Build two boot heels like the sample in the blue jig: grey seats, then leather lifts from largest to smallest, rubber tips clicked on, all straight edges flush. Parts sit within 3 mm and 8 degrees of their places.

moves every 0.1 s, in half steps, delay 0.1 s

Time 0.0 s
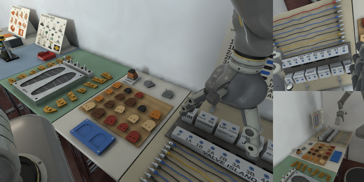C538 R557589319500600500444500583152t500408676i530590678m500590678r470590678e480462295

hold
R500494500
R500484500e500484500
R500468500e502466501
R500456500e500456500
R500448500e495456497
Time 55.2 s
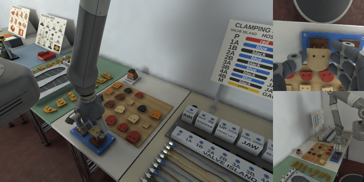C538 R460644361500600501420499560051t500462676i530534678m500537678r470535678e483479369

R498500499
hold
hold
hold
R501504498504500498500
R501508498508500496500
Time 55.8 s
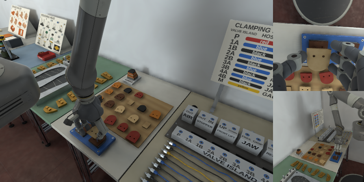C538 R459644360500600501420499559051t500462676i530534678m500537678r470535678e484480368

R499512497
R498518499
R500528500
R500536500
R502540501e518546505
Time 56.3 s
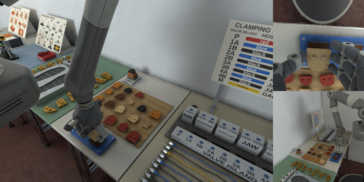C538 R459650360502600504420499560051t500462676i530534678m500537678r470535678e488486367

R500538500e517544504
R500522500e511526502
hold
hold
hold
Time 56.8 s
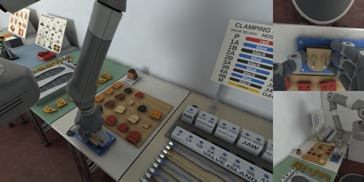C538 R459656360502600504420499559051t500462676i530534678m500537678r470535678e491495368

Rt500502500m500498500
Rt500499500m500499500r500499500
Rt500498500i500502500m500502500r500502500
Rt500497500i500503500m500503500r500503500
Rt500496500i500505500m500504500r500505500
Ri500505500
Rr500503500
hold
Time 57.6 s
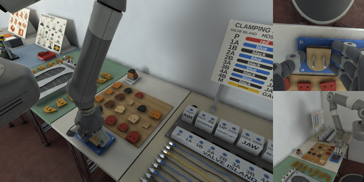C538 R459656360502600504420499559059t500458676i530539678m500540678r470539678e491495368

R500490500
R502472501
R503452509
R500436522500502500500
R487444544499506502500
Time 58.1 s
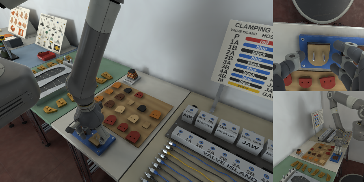C538 R460650361502600505420499560060t500457676i530540678m500541678r470540678e488488368

R473474573499510502500
R463498593497512501500e430488569
R458506599496512502500e425498573
R458506599498512503500e420498570
R459508598499512502500e413500567
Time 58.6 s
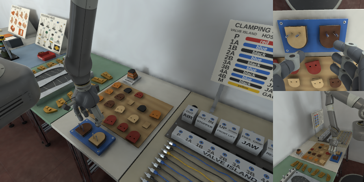C538 R452644381501600503425499567060t500457676i530540678m500541678r470540678e470477381

R459510595499512502500e409504562
R459512595499512502500e403508560
R462518590499510502500e406516555
R467526579500506500500e416528547
R475530563
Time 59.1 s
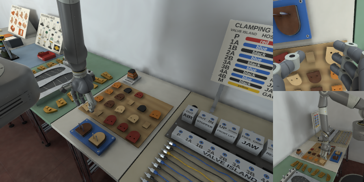C538 R441647407499600501434499575060t500457676i530540678m500541678r470540678e444480398

R484526542
R492518526502500501500
R498508511
hold
hold
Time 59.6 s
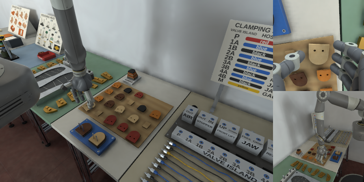C538 R436653418499600501435498576060t500457676i530540678m500541678r470540678e433486404

R500514500
R500528500
R500534500
R500530500
R498518499
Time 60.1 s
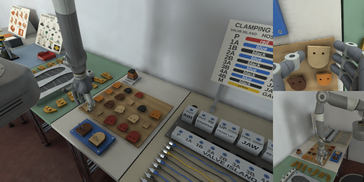C538 R436658418499600501434498576060t500457676i530540678m500541678r470540678e436491406

hold
hold
hold
Rt500505500i500496500m500495500r500495500
hold
Ri500496500m500495500
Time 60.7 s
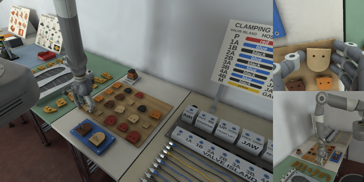C538 R436660418499600501434498576058t500458676i530539678m500539678r470539678e437493406

Rt500501500i500501500m500499500r500501500
Rt500503500i500499500m500498500r500499500
Rt500504499r500498500
R500490500i500498500r500498500
R500472500m500498499r500498500
R504452486500496500500t500503500i500498500m500497499
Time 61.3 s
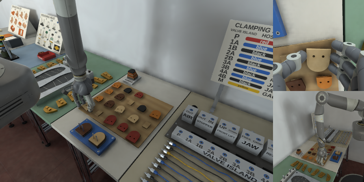C538 R436659418499600501434498576052t500462675i530536678m500537678r470536678e437492406

R513440463500492500500t500503500r500498500
R521446435500490500500
R529464409500486500500
R530478397500484500500m500496500e589478449
R531482396498484499500e583484447
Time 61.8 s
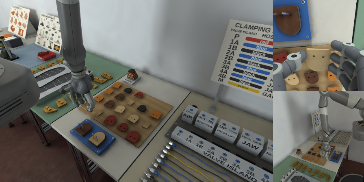C538 R442646401499600502427498569052t500462676i530535678m500537678r470535678e447479396

R517486398498486499500e576494450
R497494407500490500500
R480502425500494500500
R475506447
R478506471
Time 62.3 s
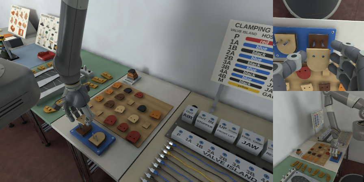C538 R442644377500600502421499561051t500462676i530535678m500536678r470535678e467479385

R491504489
hold
hold
hold
hold
hold
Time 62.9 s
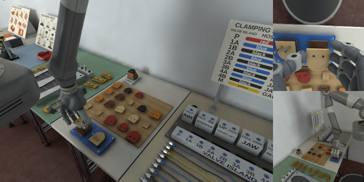C538 R440645375500600502421499561051t500462676i530535678m500536678r470535678e469481385

R500504500503500499500
R500512500
R501518498
R500528500
R500536500e518546509
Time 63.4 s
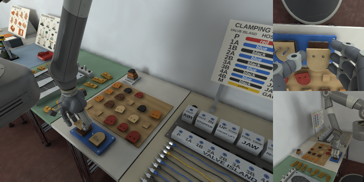C538 R440648374500600503421498561051t500462676i530535678m500536678r470535678e471485385

R500540500e521548509
R500536500e517544507
R500522500
hold
hold
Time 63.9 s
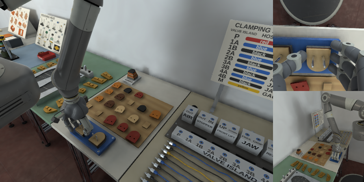C538 R440656375500600503421498561051t500462676i530535678m500536678r470535678e475496388

hold
Rm500497499
Rt500501500m500499500r500499500
Rt500499500i500501500m500501500r500501500
Rt500498500i500503500m500502500r500502500
Rt500496500i500504500m500504500r500504500
Rm500503500
Rt500498500i500503500r500503500
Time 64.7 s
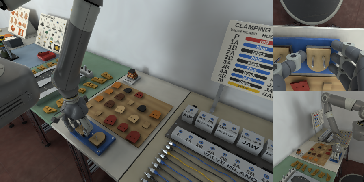C538 R440656375500600503421498561055t500460676i530537678m500538678r470537678e475496388

hold
R500498500
R500482500
R502462501
R510442499
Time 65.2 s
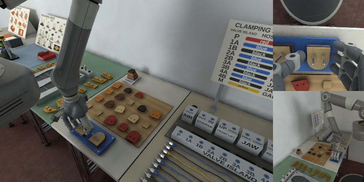C538 R440653375500600503421498561059t500458676i530539678m500540678r470540678e474494387

R527436496
R559458491
R588488486497498501500e530468448
R602504484497496501500e539488449
R605508486
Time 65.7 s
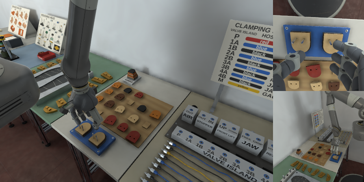C538 R455643373500600502420499560059t500458676i530539678m500540678r470540678e474478377

R604508485499498502500
R602508484497496501500
R602510484
R598514486498498499500
R588524486
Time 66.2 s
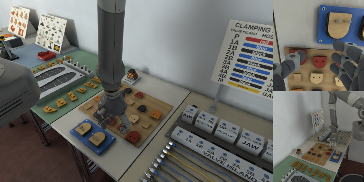C538 R484646368499600501419499558059t500458676i530539678m500540678r470540678e483477366

R575530488
R556530491
R537524495
R516512498
hold
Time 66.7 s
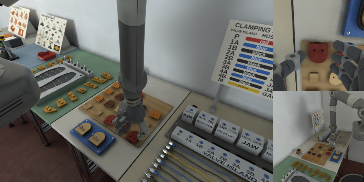C538 R500653366499600500418499558059t500458676i530539678m500540678r470540678e491485361

R500500500
hold
R500502500500498500500
R500516500
R498530499
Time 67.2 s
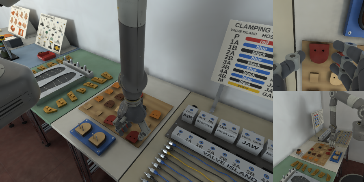C538 R500653366499600500418499557059t500458676i530539678m500540678r470540678e492486361

R498534499
R500530500
R499518502
hold
hold
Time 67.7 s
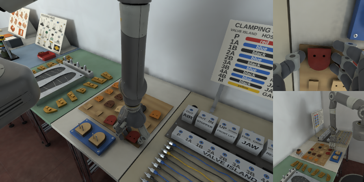C538 R500660366499600500418499557059t500458676i530539678m500540678r470540678e494492362

hold
Rt500505500i500496500m500495500r500495500
hold
Ri500496500r500495500
Rt500505500i500496501m500495500r500496500
Rt500503499i500499500m500498499r500499499
Rt500504499i500499500m500497499r500498499
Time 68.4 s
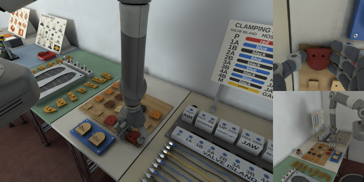C538 R500660366500600500418499557051t500462676i530535678m500536678r470534678e494492362

R498490499t500505499i500499499
R498472499i500499500m500497500r500498500
R487452501
R466440504t500503500
R438446507500502500500
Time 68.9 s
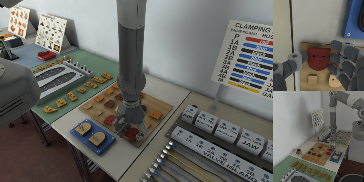C538 R498653366500600500418499557050t500463676i530534678m500536678r470534678e492487361

R412462509500504500500m500496500
R397476511500506500500e467474528
R395480510500506500500
R402486495500504500500
R416494475
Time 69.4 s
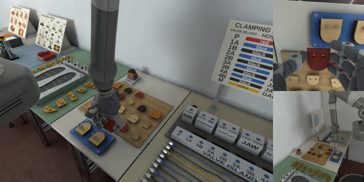C538 R472644368500600501421500561050t500463676i530534678m500536679r470533678e482476367

R435502464
R459506464
R478504476
R491502489
hold
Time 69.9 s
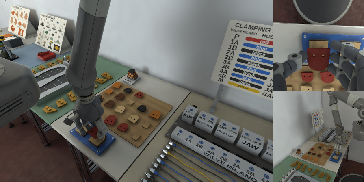C538 R459644360500600501421500561050t500463676i530534678m500536679r470533678e483479368

hold
hold
R500500500500502500500
hold
hold
R500502500498500503500
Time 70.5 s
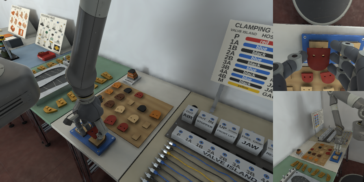C538 R459644360500600501421499562050t500463676i530534678m500536679r470533678e484480368

R501506503495500504500
R501512503
R500518500499500502500
R501526498
R501532498
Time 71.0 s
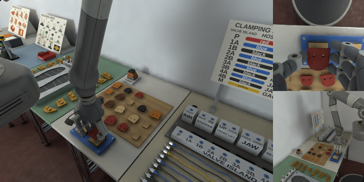C538 R459647361498600499421499562050t500463676i530534678m500536679r470533678e484482370

R500534500e519540503
R499532502e518536502
R500518500
hold
R500500500
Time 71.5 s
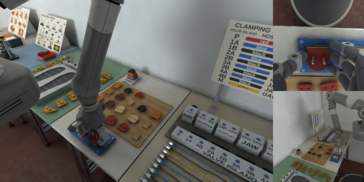C538 R459655360498600499421499562050t500463676i530534678m500536679r470533678e488491371

hold
Ri500499500m500497499
Rt500501500m500499500r500499500
Rt500499500i500501500m500501500r500501500
Rt500498500i500503500m500502500r500502500
Rt500496500i500505500m500504500r500504500
Rt500495500i500505500m500505500r500505500
Rt500496500i500504500
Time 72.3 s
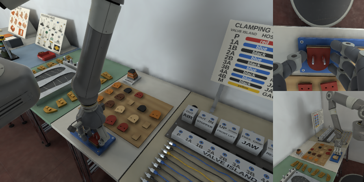C538 R460655360498600499421499562053t500461676i530535678m500538679r470535678e488491371

Rt500498500i500503500m500502500r500503500
R500496500m500500499
R500482500
R499466502
R503450509500498500500
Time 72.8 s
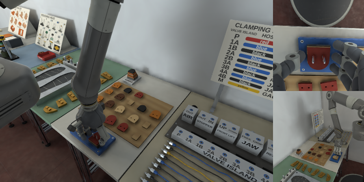C538 R460653361498600499421499562059t500458676i530540678m500540678r470539678e487489371

R511444524501492498500
R519466551501484498500
R527494578500478500500
R534512590500476500500
R533518589501476498500
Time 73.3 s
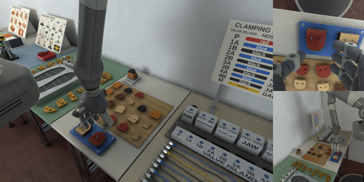C538 R463644371498600499415499552059t500458676i530540678m500540678r470539678e476476375

R528526574501480498500
R522532560503486499500
R516532542
R510526525
R504514512
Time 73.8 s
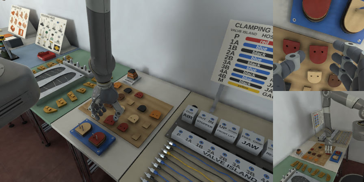C538 R470651390499600500408499539059t500458676i530540678m500540678r470539678e470483385

R501504503
hold
hold
R500514500
R500530500
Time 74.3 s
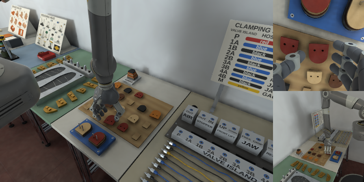C538 R471653392499600501408499539059t500458676i530540678m500540678r470539678e470485386

R500536500
R501530498
R499518497
hold
hold
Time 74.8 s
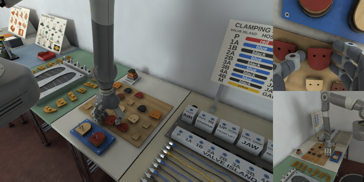C538 R471660392499600501408499539059t500458676i530540678m500540678r470539678e473492388

Rt500505500i500495500m500495500r500495500
hold
hold
Rt500505500i500496500m500495500r500497500
Rt500503499i500499500m500499500r500499500
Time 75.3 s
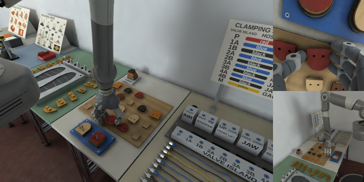C538 R471660391500600501408499539053t500460676i530536678m500536678r470535678e472492388

Rt500505499i500499500m500499500r500498500
R497492501r500499500
R499476502i500499500m500498500r500498500
R494458498500502500500m500497500
R483444493500506500500
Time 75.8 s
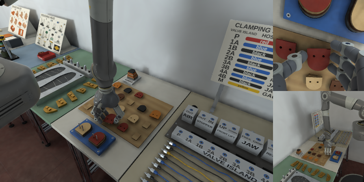C538 R471657392499600501408499539050t500463676i530534678m500536678r470534678e472490388

R459444485500512500500i500499500m500496500
R433456478500520500500m500496499e473458494
R418470472500526500500i500499500r500498500e478472497
R417478466500524500500e483484501
R423486461500518500500e494496501
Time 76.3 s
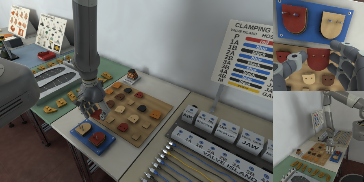C538 R455645386500600501416499554049t500463676i530533678m500535678r470534678e465478385

R436496455500512500500e510510499
R454502457e517518499
R470506466
R482506476
hold
